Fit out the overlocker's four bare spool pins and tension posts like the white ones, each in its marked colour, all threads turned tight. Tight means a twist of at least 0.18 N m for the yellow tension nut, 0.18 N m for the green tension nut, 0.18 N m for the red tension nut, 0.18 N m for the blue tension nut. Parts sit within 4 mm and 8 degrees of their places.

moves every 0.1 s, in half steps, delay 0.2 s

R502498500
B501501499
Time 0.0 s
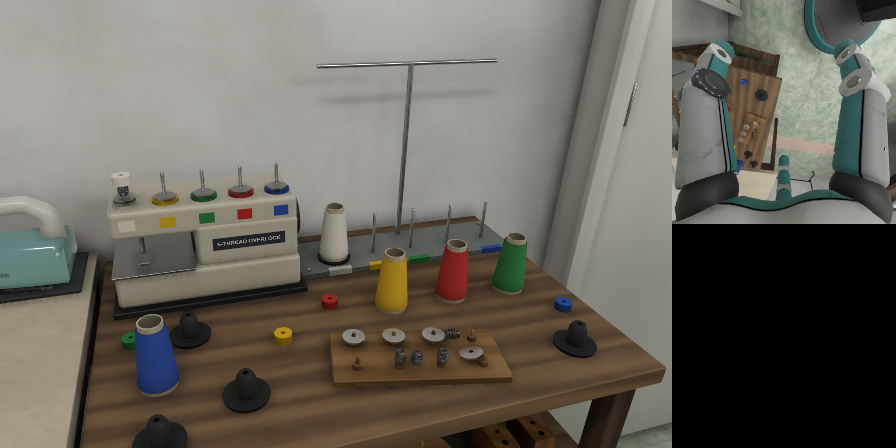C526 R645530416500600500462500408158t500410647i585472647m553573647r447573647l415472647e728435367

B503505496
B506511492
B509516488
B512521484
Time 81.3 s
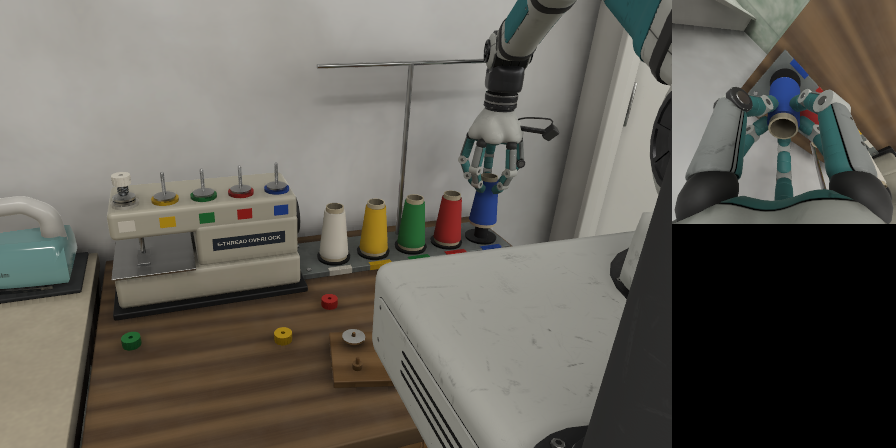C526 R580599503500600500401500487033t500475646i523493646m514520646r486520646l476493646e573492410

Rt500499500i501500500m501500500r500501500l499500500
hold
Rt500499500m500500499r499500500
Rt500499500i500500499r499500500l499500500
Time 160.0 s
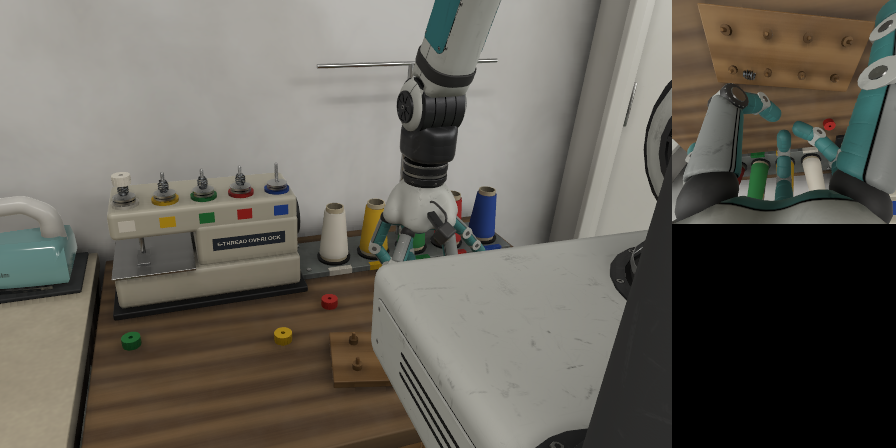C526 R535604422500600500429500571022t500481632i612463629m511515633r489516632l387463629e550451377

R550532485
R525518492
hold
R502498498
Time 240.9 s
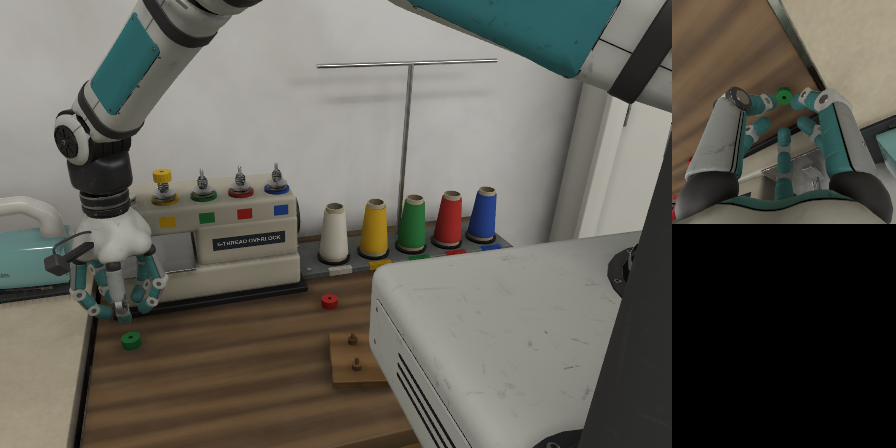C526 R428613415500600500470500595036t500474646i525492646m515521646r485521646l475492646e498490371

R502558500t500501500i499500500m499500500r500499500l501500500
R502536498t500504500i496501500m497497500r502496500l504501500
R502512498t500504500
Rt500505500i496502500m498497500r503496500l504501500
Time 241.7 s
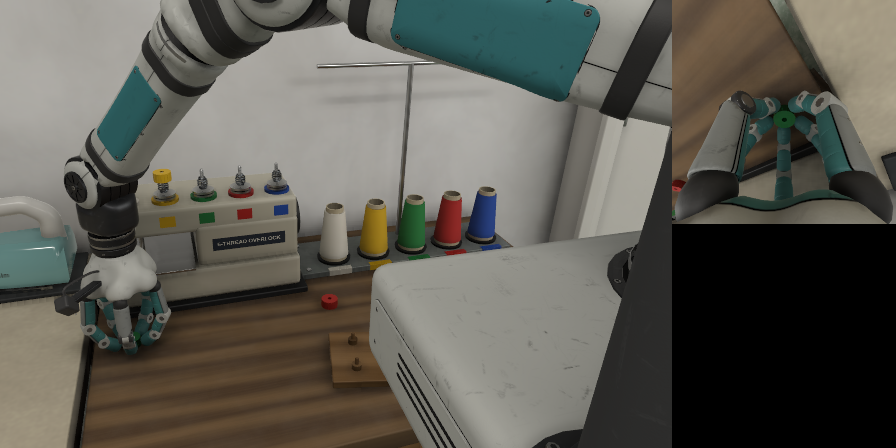C526 R428627415500600500470500595026t500479646i520493647m513517646r488517647l480494646e495500373

R504478500500496500500t500502499i498501499m499498499r502498499l501500499
R504456500500488500500t500505497i493502496m496494496r505494496l505502496
R508430503500462502500t500509496i489504494m493490494r507490494l509503494
R513416507500438500500t500510495i487504493m492489493r508488493l511504494
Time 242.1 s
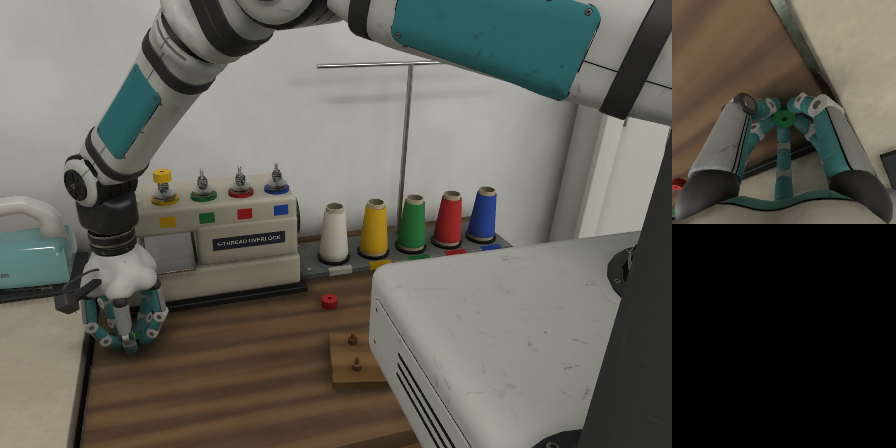C526 R428625415501600500469500595025t500480647i519494647m512517647r488516647l482494647e495498372

R519412514500426500500
R525416516500422500500
R530418521500422500500r507490494
R536420525500422500500
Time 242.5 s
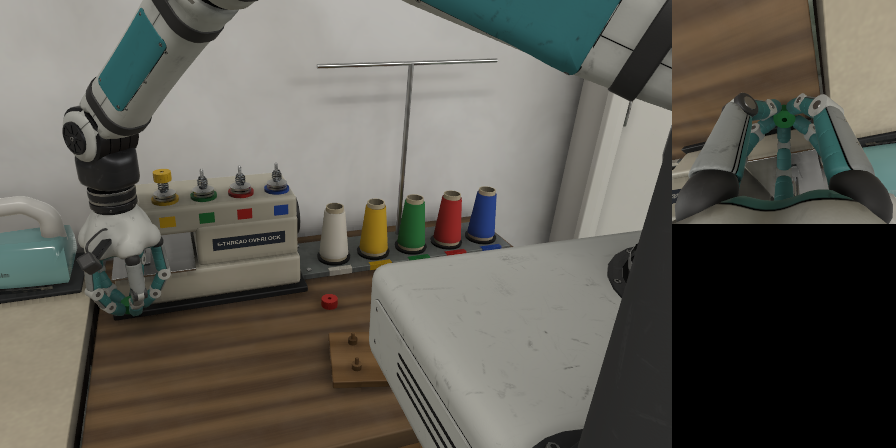C526 R430609417500600500435500576021t500481646i518494646m511516646r489515646l483494646e500487371

R541426530500422498500
R545430532500422498500
R547432535500424500500
R547432537500424500500
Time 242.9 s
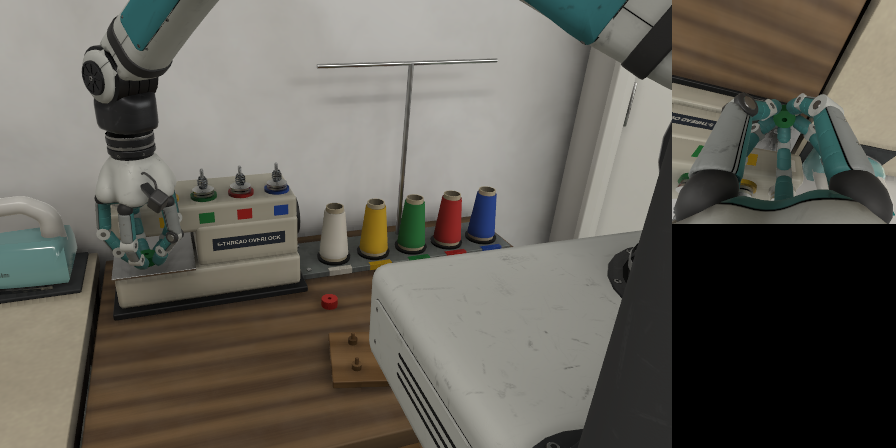C526 R437593422500600500404500529021t500481646i518494646m511516646r489515646l483494646e507475371

R547434539500422500500m494489494
R544434542500422498500
R540438548500422498500
R531444557500422500500
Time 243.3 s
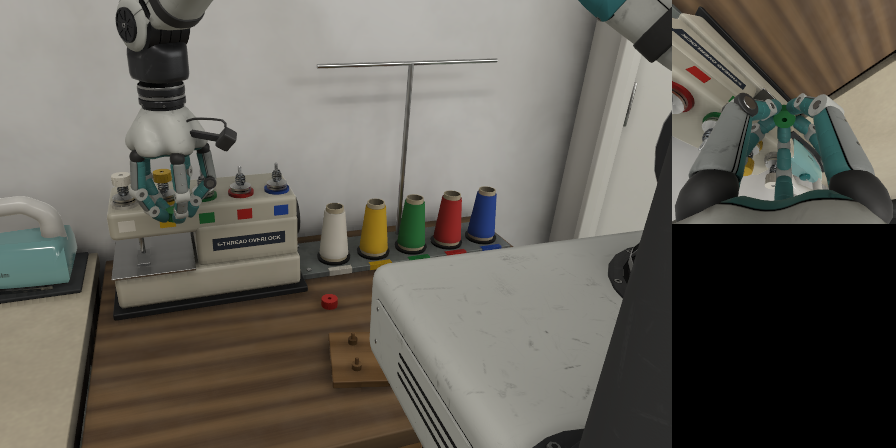C526 R446579430499600500404499473021t500481646i518494646m511516646r489515646l483494646e515467372

R514460568500422500500
R499476574500426500500
R492498566500448500500
R489508549502474500500
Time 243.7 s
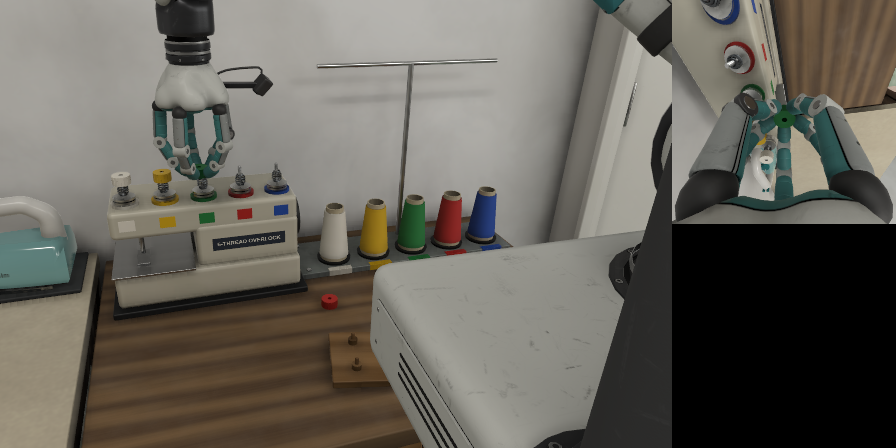C526 R452568443500600500434500425021t500481646i518494646m511515646r490515646l483494646e519466376

R494508526502490500500l509505495
hold
hold
hold
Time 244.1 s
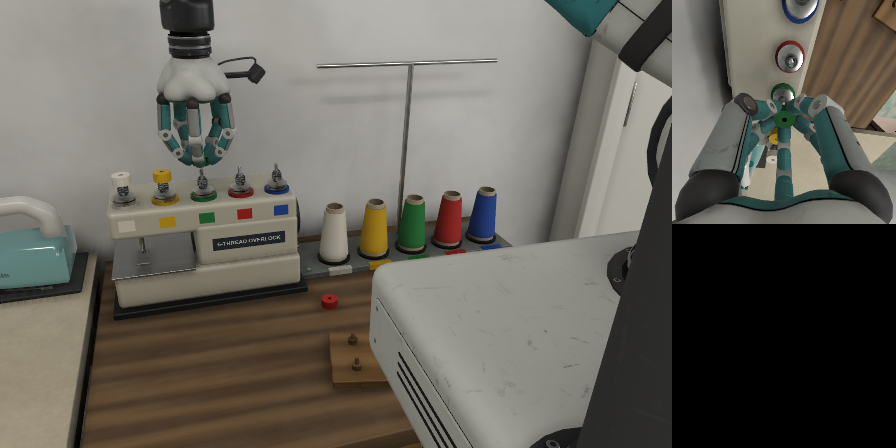C526 R450569454500600500455500411021t500481646i518494646m511515646r490515646l483494646e517475382

R502504498
R500510500
R500510500
R500508498
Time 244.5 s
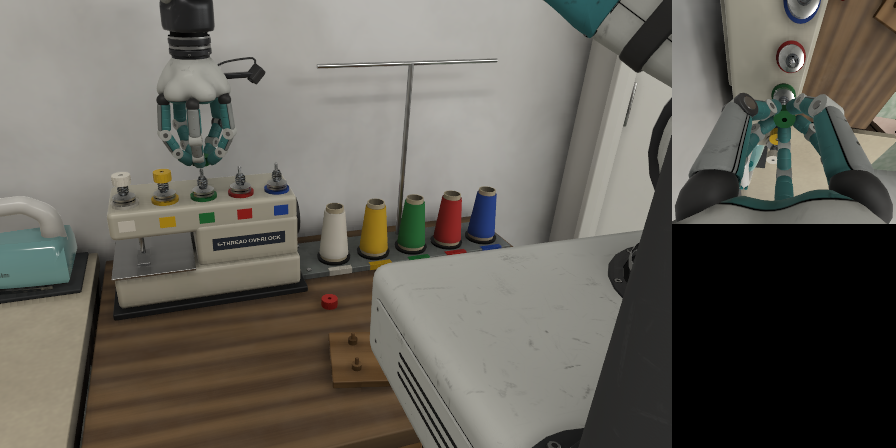C526 R450569454500600500455500411021t500481646i518494646m511515646r490515646l483495646e516475382

R502512496
R504516496
hold
R502502498
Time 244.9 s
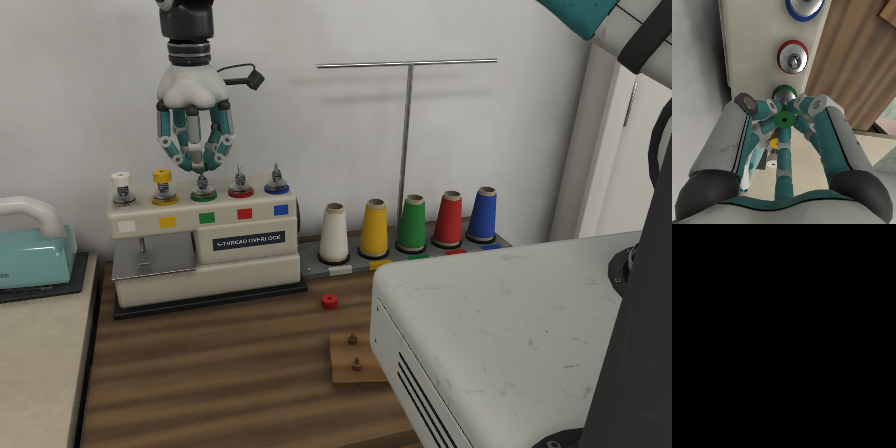C526 R450572454500600500455500411021t500481646i518494646m511515646r490515646l483495646e516477383

hold
hold
R502500498500544500500
R502500498500586500500i488505493m495489494r506489494l509504495
R502500498500604500500
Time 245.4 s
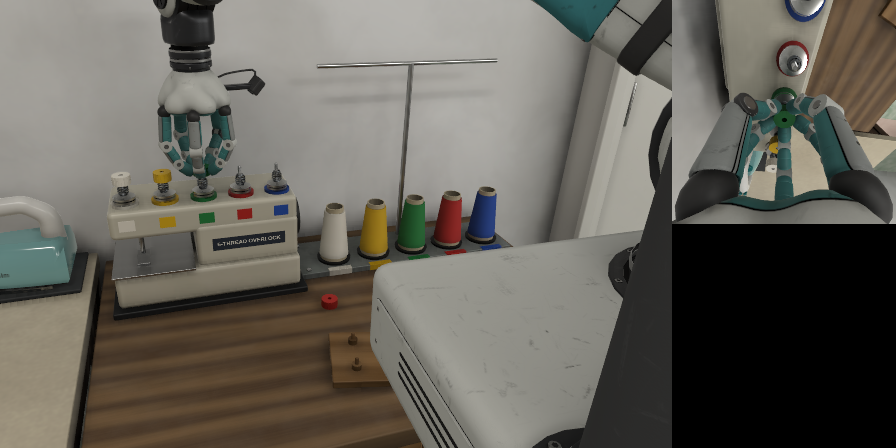C526 R450573454500600500455500411021t500481646i518494646m511515646r490515646l483495646e516477383

R502500498500606502500
R502500498500608502500
R500500498500608500500
R500500496500608500500
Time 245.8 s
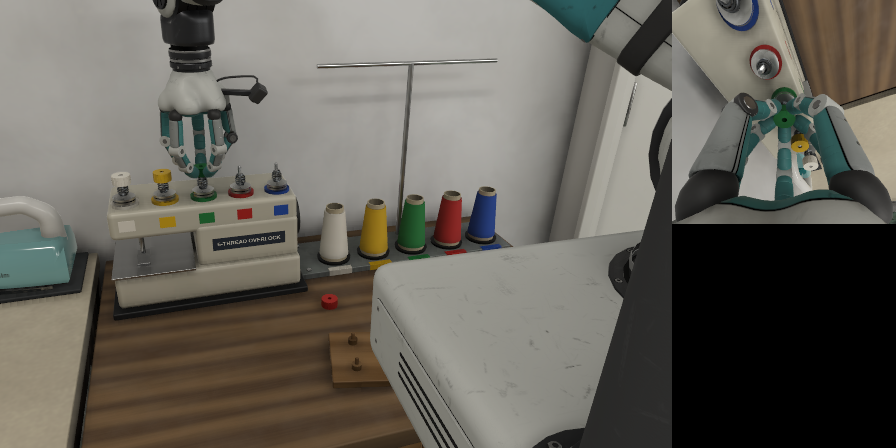C526 R450573454500600500409500459021t500481646i518494646m511515646r490515646l483495646e516477383

R500500496500608500500i488506493r505488494l510503495
R500500498500606500500
R500500498500606500500
R500500498500608502500
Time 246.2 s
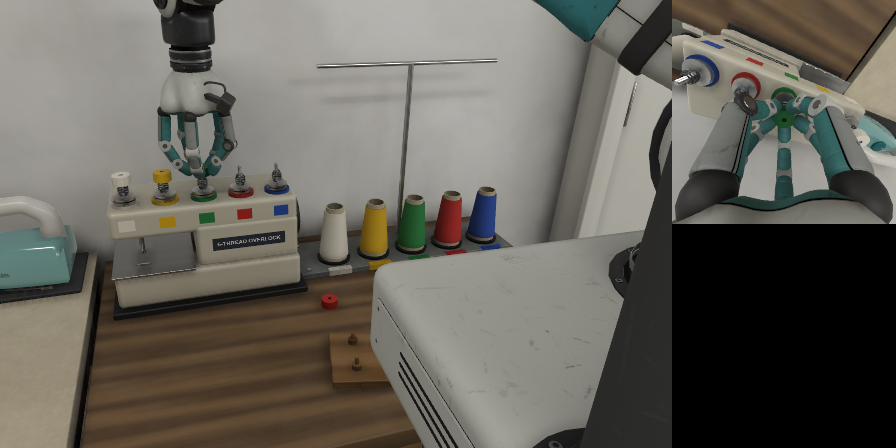C526 R450573454500600500406500535021t500481646i517494646m511515646r490515646l483495646e516477383

R500500498500608502500
R500500498500608500500
R500500498500606500500
R500500498502606500500
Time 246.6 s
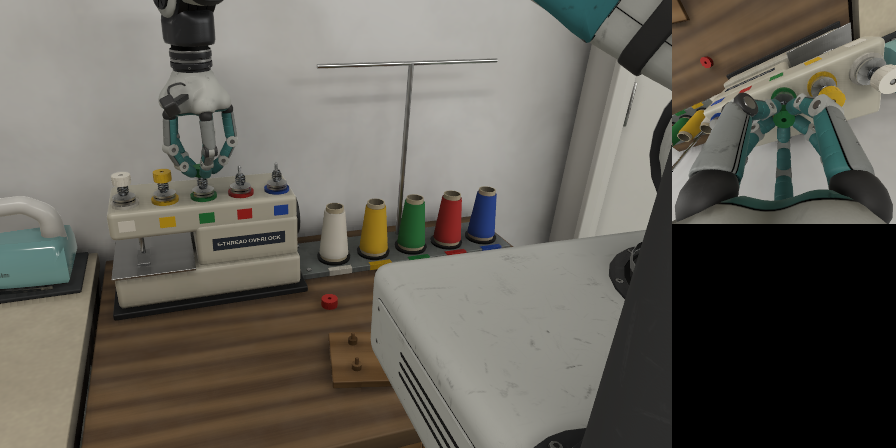C526 R450573454500600500458500591021t500481646i517494646m511515646r489514646l483494646e516477383

R500500498502608500500
R500500498500608502500
R500500498500608502500
R500500498500608500500
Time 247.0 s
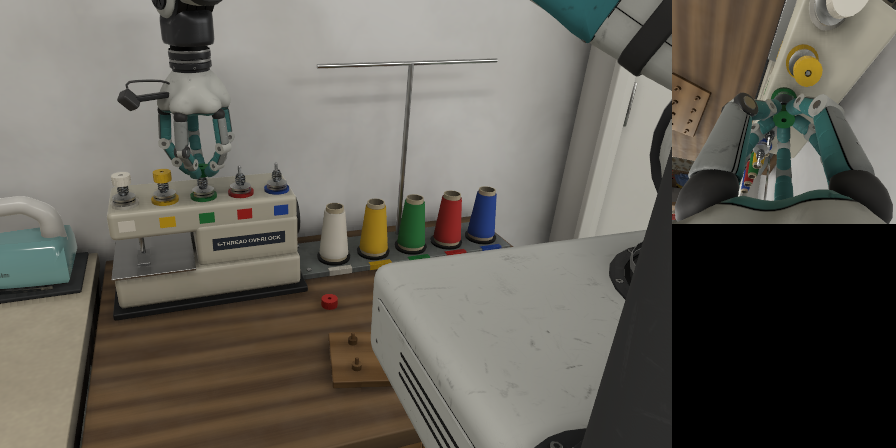C526 R450573454501600500533499594021t500481646i517494646m511515646r489515647l483494646e515478383

R500500498500606500500
R500500498502606500500
R500500498502608500500
R500500498502608502500
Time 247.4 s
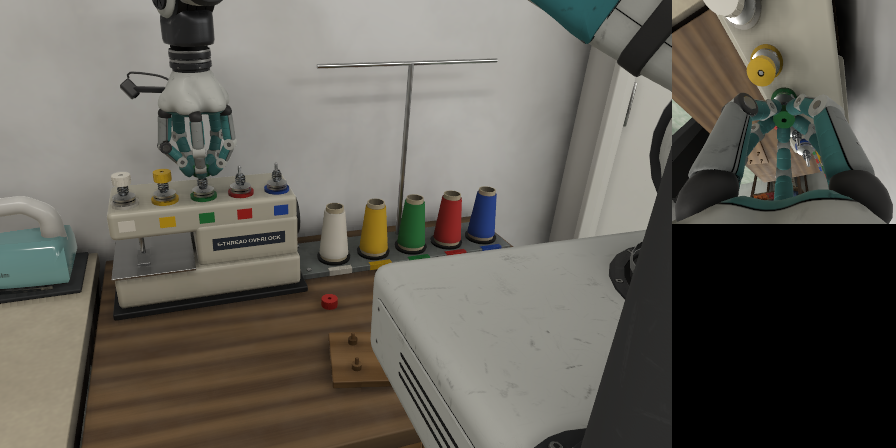C526 R450573454501600499590500544021t500481646i517495646m511515646r489515647l483494646e515478383

R502500498500606502500
R502500498500604500500t500508496i490503495m496490495r505490494l508503496
R500500498500574500500t500503498i496502498m498496498r502496498l503501498
R500500498500534500500t500499500i500501500m500501500r500501500l499500500
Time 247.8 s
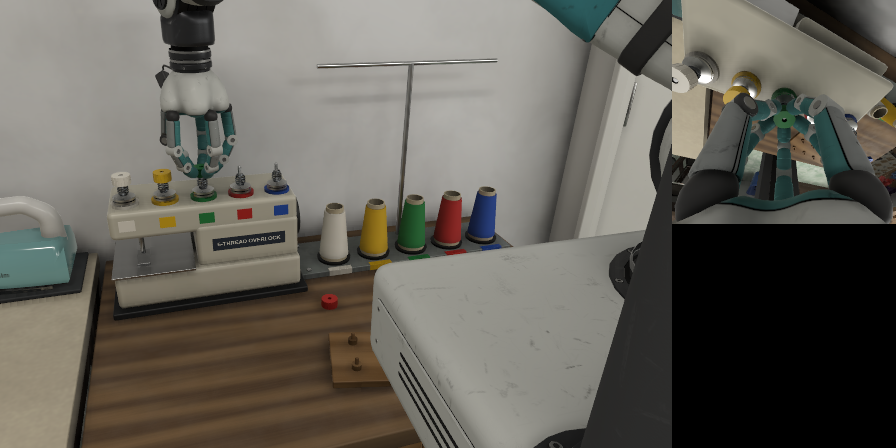C526 R450573454500600500595500468021t500481646i518495646m511515646r489515647l483494646e516477383

Ri501500500r499500500
R502500498t500499500m500501500r499500500
Rt500499500r499500500l499499500
Rt500498500i502499500m501501500r498501500l498499500
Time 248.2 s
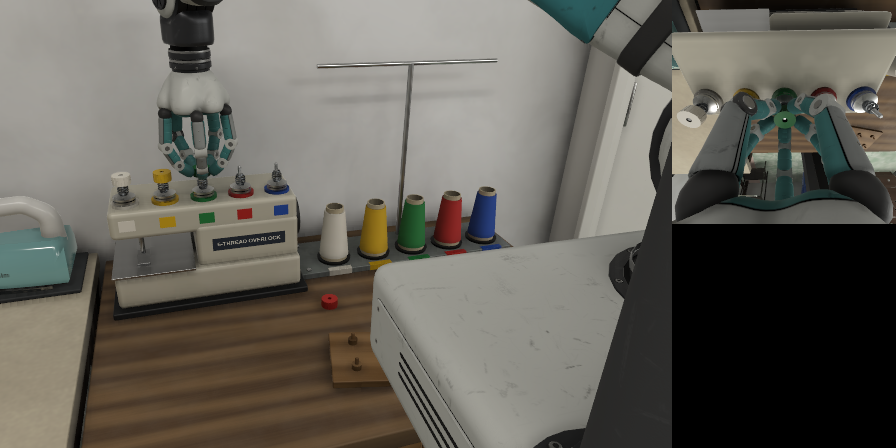C526 R450574454500600500579499439024t500480646i519494647m512517646r489517647l482495646e515478383

Rt500495500i505498499m504504499r495505499l495498500
R502496498500490500500i506498499m504505499l495498500
R502496500500452500500i504498500m503503500r497503500l495499501
R502498500500412502500t500498500i502499501m501501501l497499501
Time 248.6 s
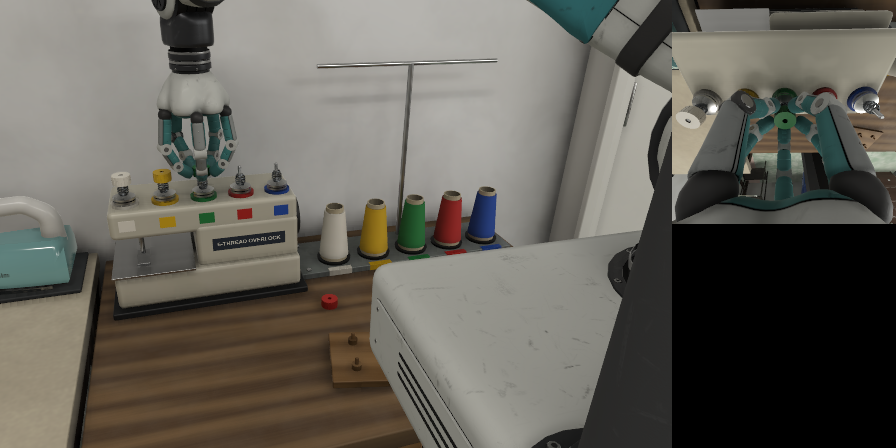C526 R450574454500600499579499439028t500478646i521494646m513518646r487518647l480494646e515478383

R504498498500394502500
R504496498500392500500
R502496498502392500500
R502498498500392500500
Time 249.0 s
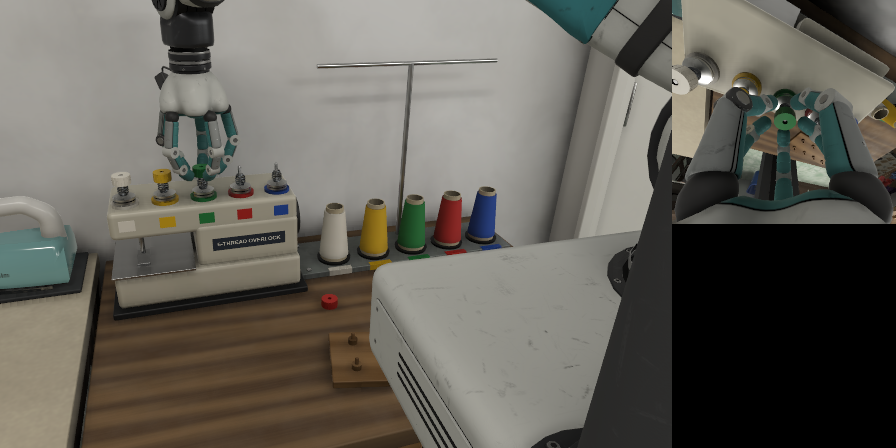C526 R449574454500600499599500488036t500474646i525492646m516522646r484521647l476492647e516478383

R504498498500392500500
R504498498500392500500
R502496498500390502500
R502498498500390500500
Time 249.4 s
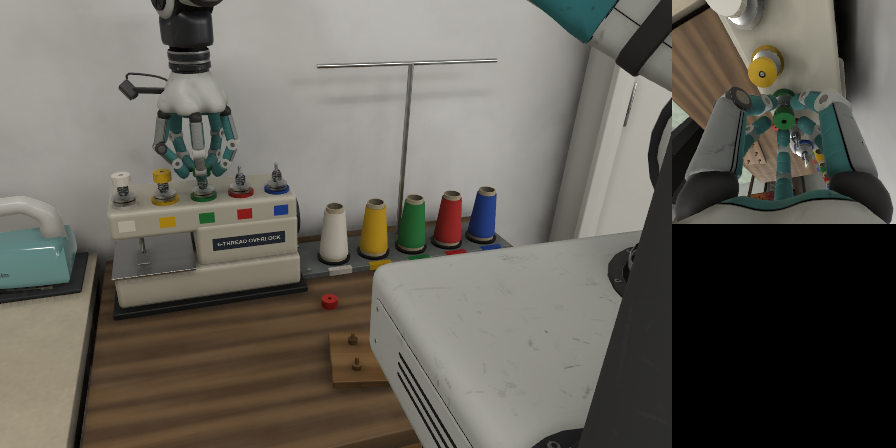C526 R450574454501600500578499562036t500474646i525492647m515521647r484521647l476492647e515478383

R502498498500392500500
R502498498500392500500
R504498498500392500500
R504498498500392500500
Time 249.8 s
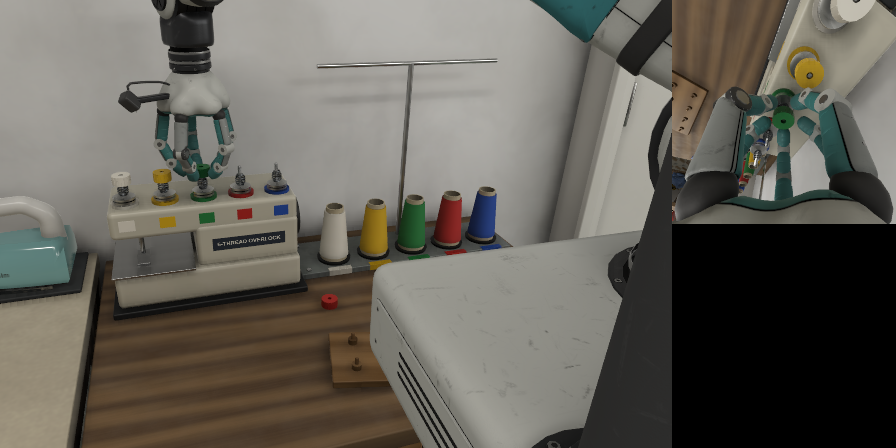C526 R450574454500600500510500599036t500474646i525492647m515521647r484521647l476492647e516477383

R502498498500392500500
R502498498500390500500
R502498498500390500500
R502498498500392500500
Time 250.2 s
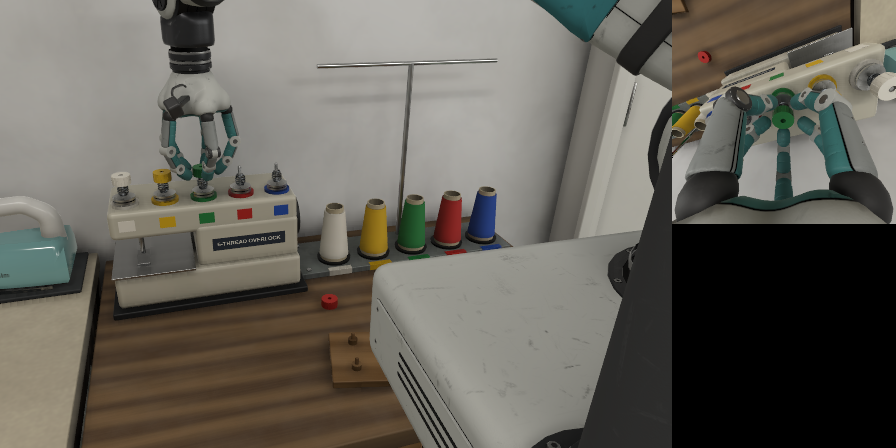C526 R450574454500600500436500577036t500474646i525492647m515521647r484521647l476492647e516477383

R504498498500392500500
R504498498500392500500
R502496498500392500500
R502496498500390500500
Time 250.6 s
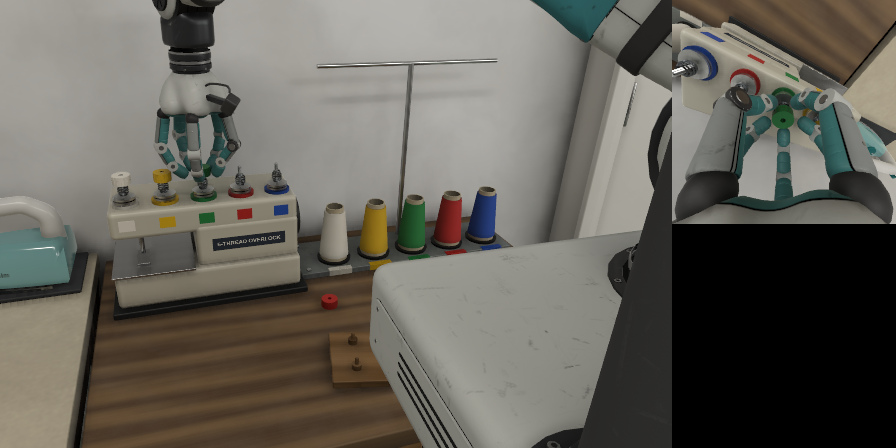C526 R450574454500600500400500508036t500474646i525492647m515521647r484521647l476492647e516477383

R502498498500390500500
R502498498500392500500
R502496498500392500500
R502496498500392500500
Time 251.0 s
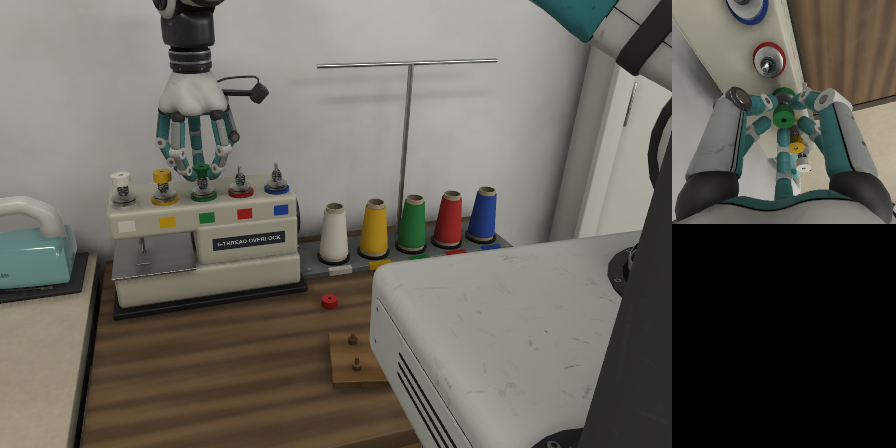C526 R450574454500600500425500434036t500474646i525492647m515521647r484521647l476492647e516477383

R502498498500392502500
R502498498500392502500
R504496498502392500500i499500500r501500500l501500500
R504496498502422500500t500504500i496501500m498497500r503497500l504501500
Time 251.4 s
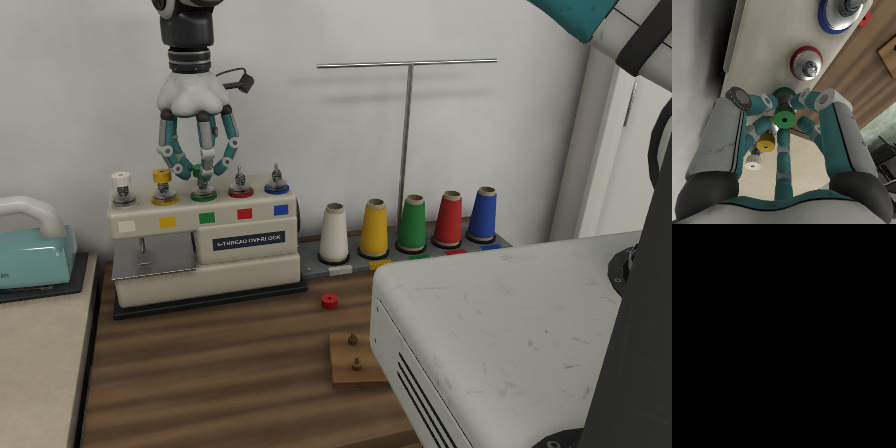C526 R449574454500600499494499400036t500474646i525492647m515521647r484521647l476492647e515478383

R502498498500464500500i495502500m497496500r503496500l505502500
Rt500504500i495502500m497496500r503496500l505502500
Rt500504500i495502500m497496500r503496500l505502500
Rt500504500i495502500m497496500r503496500l505502500
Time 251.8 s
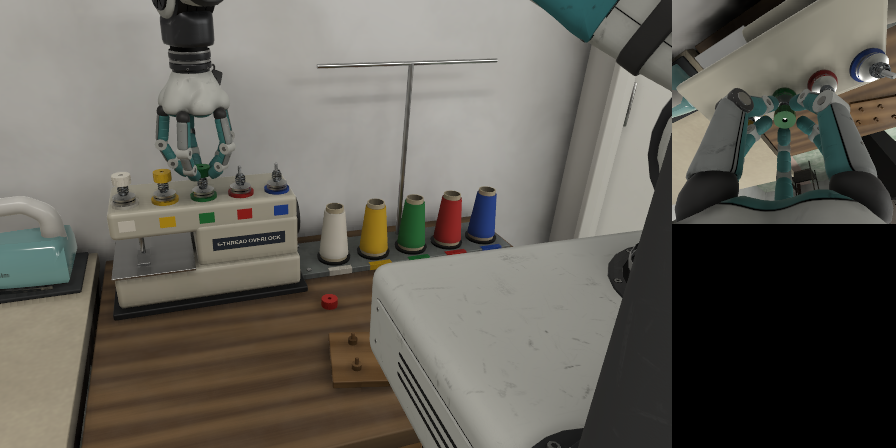C526 R450574454500600500548500412031t500477646i522493647m514519647r486519647l478493647e516477383

Rt500504501i499500500m497496500r503496500l505502500
Rt500504500i500500499m500500499l501500499
R502498498500504500500t500501499i496501498m498497498r502498498l504501498
R502498498500540500500t500504497i490503496m495493496r505494496l508503496
